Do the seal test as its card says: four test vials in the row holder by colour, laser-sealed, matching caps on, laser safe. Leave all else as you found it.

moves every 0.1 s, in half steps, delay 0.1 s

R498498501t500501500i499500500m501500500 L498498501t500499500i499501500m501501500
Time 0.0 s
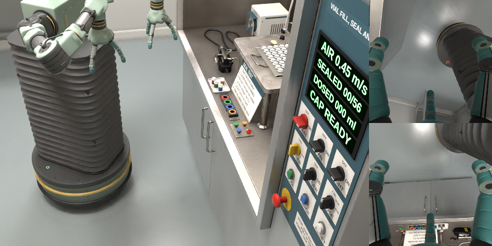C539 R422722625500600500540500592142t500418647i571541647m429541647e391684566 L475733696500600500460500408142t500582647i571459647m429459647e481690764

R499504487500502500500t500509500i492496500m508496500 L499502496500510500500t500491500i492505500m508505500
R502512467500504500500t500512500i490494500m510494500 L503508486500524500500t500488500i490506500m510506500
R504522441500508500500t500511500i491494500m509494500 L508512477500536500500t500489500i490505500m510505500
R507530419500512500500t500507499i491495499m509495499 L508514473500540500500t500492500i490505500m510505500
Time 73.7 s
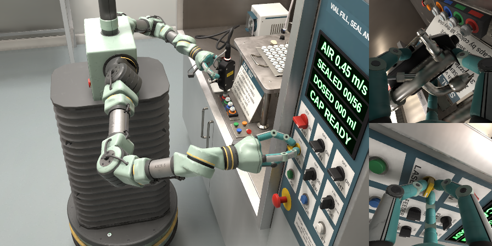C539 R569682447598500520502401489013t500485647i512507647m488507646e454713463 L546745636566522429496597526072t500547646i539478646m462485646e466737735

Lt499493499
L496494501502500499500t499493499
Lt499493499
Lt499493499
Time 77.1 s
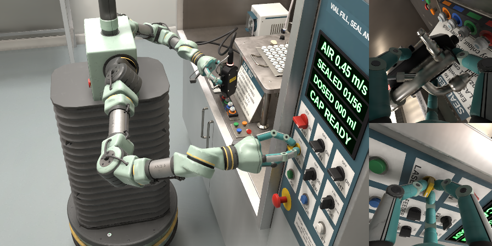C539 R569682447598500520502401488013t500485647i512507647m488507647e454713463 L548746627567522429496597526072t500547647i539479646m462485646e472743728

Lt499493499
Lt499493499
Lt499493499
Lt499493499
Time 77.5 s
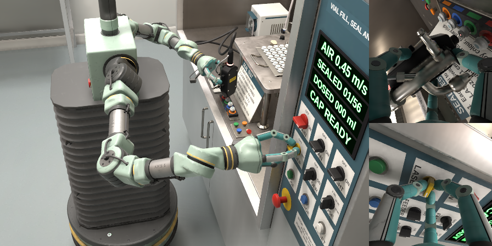C539 R569682447598500520502401489013t500485647i512507647m488507646e454713463 L548746627567522429496597526072t500547646i539479646m462485646e472743728

Lt499493499
Lt499493499
Lt499493499
Lt499493499
Lt499493499
Rm503488496 Lt499493499
Lt499493499
Lt499493499
Lt499493499
Lt499493499
Lt499493499
Lt499493499
Lt499493499
Lt499493499
Lt499493499
Lt499493499
Lt499493499
Lt499493499
Lt499493499
L500494492t499493499
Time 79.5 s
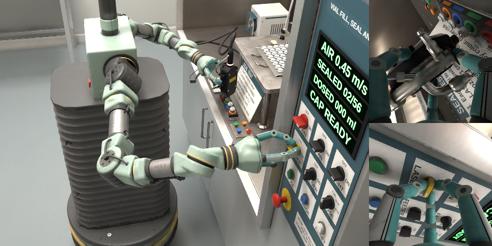C539 R569682447598500520502401489013t500485647i512507647m488507647e454713463 L548746627567522429496597526072t500547646i539479646m462485646e472743728

L502494474t499493499
L506492458t499493499
L505492454t499493499e531530456
L505492464t499493499
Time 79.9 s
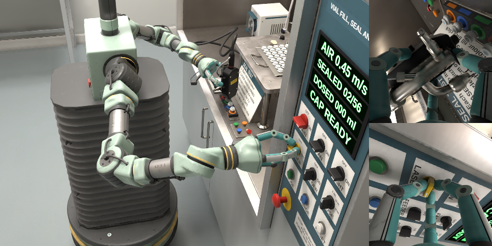C539 R569682447598500520502401489013t500486647i512507647m488507647e454713463 L549746622567522429496597526072t500547646i539479646m462485646e475745725

Lt499493499
L499494496t499493499
Lt499493499
Lt499493499
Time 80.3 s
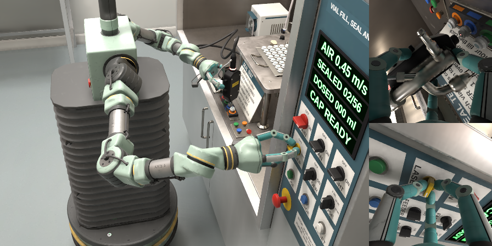C539 R569682447598500520502401489013t500485647i512507647m488507647e454713463 L550746619567522429496597526072t500547646i539479646m462485646e477749720

Lt499493499
Lt499493499
Lt499493499
Lt499493499
Lt499493499
Lt499493499
Lt499493499
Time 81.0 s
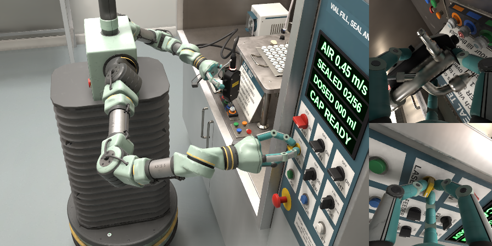C539 R569682447598500520502401489013t500485647i512507647m488507647e454713463 L550746619567522429496597526072t500547646i539479646m462485646e477749720

Lt499493499
Lt499493499
Lt499493499
Lt499493499
Lt499493499
Lt499493499
Lt499493499
Lt499493499
Rm502488496 Lt499493499
Lt499493499
Lt499493499
Lt499493499
Lt499493499
Lt499493499
Lt499493499
L496494499t499493499
Rt500506496 L500494484t499493499e511516478
L504492466t499493499e517536455
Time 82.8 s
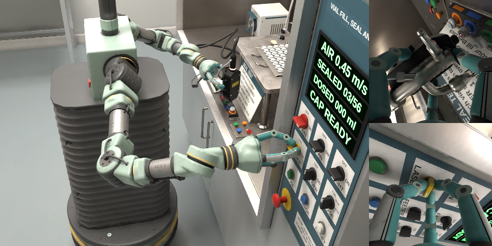C539 R569682447598500520502401489013t500485647i512507647m488507647e454713463 L550746619567522429496597526072t500547646i539479646m462485646e477749720

L507492454t499493499e519548439
Rt500507497 L506492456t499493499e521534447
Rt500504498m502491497 L503494472t499493499e516516467
Ri496497498m505495497 Lt499493499e513500489
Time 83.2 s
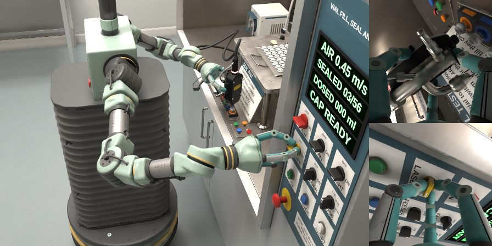C539 R569682447598500520502401488013t500485646i512507647m488507646e454713463 L552746611567522429496597525072t500547646i539479646m462485646e479757711

R495496503t500505498i492495496m508495496 Lt499493499
Lt499493499
Ri495497498 Lt499493499
Ri498497499m502495498 Lt499493499
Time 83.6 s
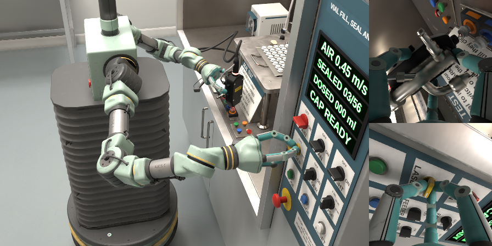C539 R569682447598500520502401488008t500485646i508506645m491508645e454713463 L552746610567522429496597526072t500547646i539479646m462485646e480757710

Rt500504498i500498499m500495499 Lt499493499
Rt500503499i501498500m498496500 Lt499493499
Rt500502499i502498500 Lt499493499
Ri502498501m498496500 Lt499493499
Ri502499501m498497500 L496494499502502500500t499493499
Lt499493499
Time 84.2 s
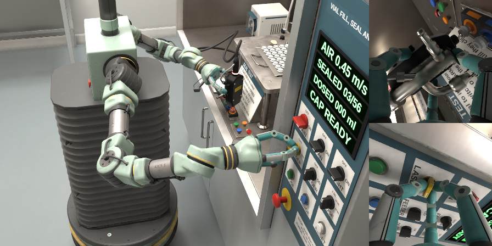C539 R569682447598500520502401488010t500485646i509506646m491507646e454713463 L552746610567522429496597525072t500547646i539479646m462485646e480757710

Rt500502499 Lt499493499
Ri501499500m498498500 Lt499493499
Lt499493499
Lt499493499
Rt500503499i500499499m498497500 Lt499493499
Ri500498499m499496500 Lt499493499
Rt500504498i499498499 Lt499493499
Lt499493499
Lt499493499
Rt500503499 Lt499493499
Rm499496499 Lt499493499
Lt499493499
Lt499493499
Lt499493499
Lt499493499
L498486501t499493499
L498472500t499493499
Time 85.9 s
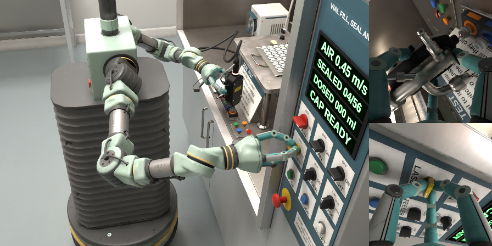C539 R569682447598500520502401488010t500485646i510506646m491508646e454713463 L552746610566522428495597525072t500547646i539479646m462485646e480757710

L498464500t499493499
L496472499t499493499
L496486501504500499500t499493499
Lt499493499
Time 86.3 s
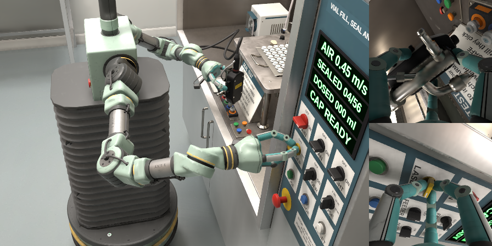C539 R569682447598500520502401488010t500485646i510506646m491508646e454713463 L552742609566522428495597525072t500547646i539479646m462485646e482755710

Lt499493499
Lt499493499
Lt499493499
Lt499493499
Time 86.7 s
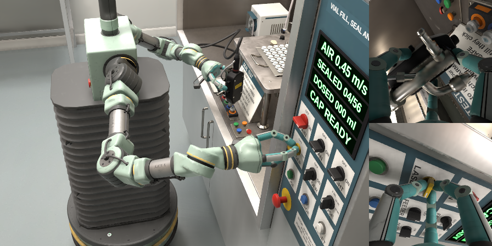C539 R569682447598500520502401488010t500485646i510506646m491508646e454713463 L552742610566522429495597526072t500547646i539479646m462485646e483755710

Lt499493499
Lt499493499
Lt499493499
Lt499493499
Lt499493499
Lt499493499
R496496501498500500500 Lt499493499
R496496501478500497500 Lt499493499
R495496503451500490500 Lt499493499
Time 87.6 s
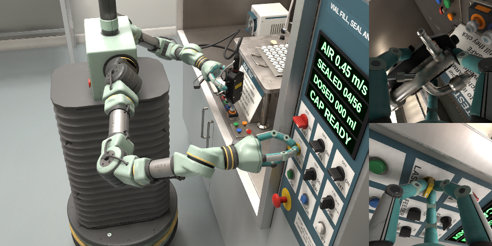C539 R569682447598500520502401489010t500485646i510506646m491508646e454713463 L552742610566522429495597526072t500547646i539479646m462485646e483755710

R495496503430500485500e508508502 Lt499493499
R495496503422500483500 Lt499493499
R495496503419500485500i500495499m500499500 Lt499493499
R495498503421500485500i499496499m503500499 L496494499t499493499
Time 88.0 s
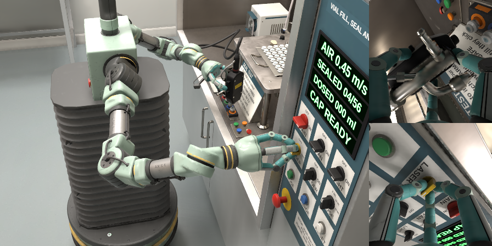C539 R569682447598500520495404526010t500485647i509508646m489505645e455714463 L552742610566522429495597526072t500547646i539479646m462485646e483755710

R495498503422500483500e506508501 Lt499493499
R495498503422500483500 Lt499493499
R495498503420500483500t500503499i498498499m501498500 Lt499493499
R497496503419500485500m500497500 L498492501t499493499
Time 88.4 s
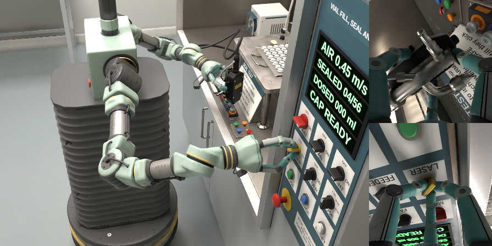C539 R569682448598500520486429569010t500485646i509508646m491506645e455715463 L552743609566522429495597526072t500547646i539479646m462485646e483755710

R496496501421500485500t500502499i499498499e508506502 Lt499493499
R496496501421500485500i500498499m499498499 Lt499493499
R496498501422500483500t500501500i501498500m499499500 Lt499493499
R498498501422500483500m498500501 Lt499493499
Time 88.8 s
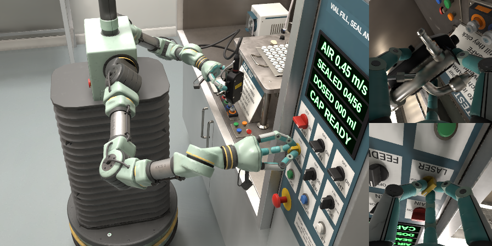C539 R569683448598500520481480596011t500485646i509509646m490505645e455716463 L552742609566522429495597526072t500547646i539479646m462485646e483755710

R496496501443500488500t500502499i499496499m500499500 Lt499493499
R498496501471500493500 Lt499493499
Rt500501499i499498499m500498499 Lt499493499
Ri500498500 Lt499493499
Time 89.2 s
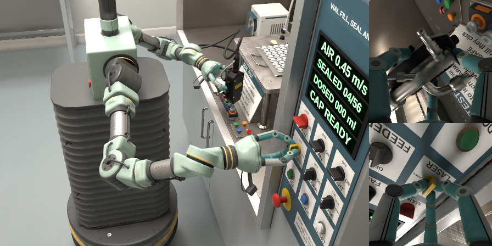C539 R569683448598500520480512597011t500485646i510509646m490506646e455716463 L552742609566522429495597526072t500547646i539479646m462485646e483755710

Ri498498499 Lt499493499
Rt500502499m501497499 Lt499493499
R496496501t500501500i499499500m500499500 L491492519501496502500t499493499e487508503
R494496501t500499500i501500500m499500500 L482492541498490508500t499493499e471518511
Rt500498500i502501500m498501500 L471492571494482515500t499493499e451524523
R493494502t500496500i504501500m497501500 L463494592493478521500t499494499e439526531
